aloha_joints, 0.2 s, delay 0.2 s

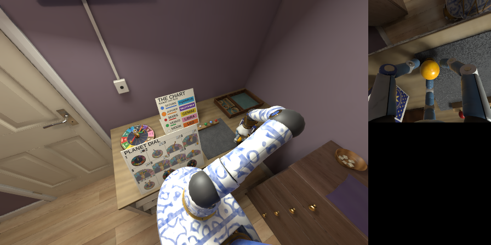R joints 93 58 33 89 -41 46 -79, 237 -489 45, 0 0 -100, 80 60 0, 48, tips 0 -32 146, 28 16 147, -28 16 147. Torso joints 588. Base. Camera 7 112 809, 56 -33 -76, -50 -87 0
[1.615, 1.008, 0.583, 1.555, -0.707, 0.796, -1.381, 0.34, 0.000, -0.032, 0.146, 0.028, 0.016, 0.147, -0.028, 0.016, 0.147, 0.588, 0.000, 0.000, 0.000]

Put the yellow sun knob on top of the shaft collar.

[1.615, 1.008, 0.584, 1.556, -0.707, 0.795, -1.381, 0.17, 0.000, -0.025, 0.147, 0.020, 0.012, 0.145, -0.020, 0.011, 0.146, 0.588, 0.000, 0.000, 0.000]
